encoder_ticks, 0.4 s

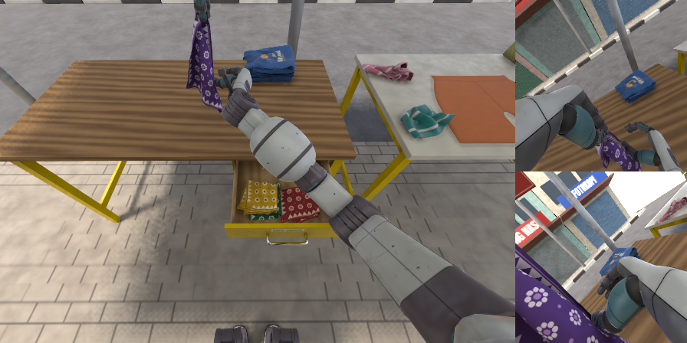R joints 63 9 -46 91 -20 -53 131, 902 128 988, 66 69 -28, 72 -69 -1, 36, tips 21 30 153, 30 86 155, 6 86 154. L joints 126 39 -87 91 68 -79 56, 857 145 1201, 0 0 -100, -100 -5 0, 0, tips 18 -47 154, 28 -63 155, 6 -63 154. Torso joints 461. Base. Head 0 56. Camera 197 0 1407, 56 0 -83, 0 -100 0
2762,2148,1527,3085,1826,1443,3540,36,21,30,153,30,86,155,6,86,154,3483,2494,1060,3088,2823,1151,2691,0,18,-47,154,28,-63,155,6,-63,154,461,0,0,2048,2048,2684

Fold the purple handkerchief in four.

2759,2148,1527,3090,1824,1440,3539,36,21,30,153,30,87,155,6,86,154,3483,2494,1060,3088,2823,1151,2691,0,25,-78,141,29,-42,146,7,-55,150,461,0,0,2048,2048,2684
